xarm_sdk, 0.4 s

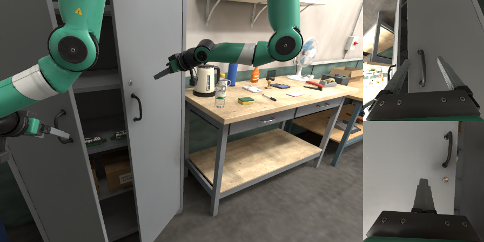R 299 5 1182, 77 43 -47, -49 87 0, 0. L 195 403 1050, 67 -36 -65, 47 88 0, 72. Base. Camera -472 279 1363, 81 -41 -43, -45 -90 1
right.set_servo_cartesian([298.8, 5.0, 1181.6, 179.5, 62.0, -151.2])
right.set_gripper_position(0)
left.set_servo_cartesian([194.9, 403.3, 1049.9, 179.8, 49.3, 151.7])
left.set_gripper_position(769)
base.move(0.0, 0.0, 0.0)

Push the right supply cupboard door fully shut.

right.set_servo_cartesian([353.2, 30.9, 1182.0, 179.6, 61.8, -151.1])
left.set_servo_cartesian([153.2, 429.1, 1058.8, 179.6, 49.3, 154.5])
left.set_gripper_position(850)
base.move(0.0, -0.2, 0.0)
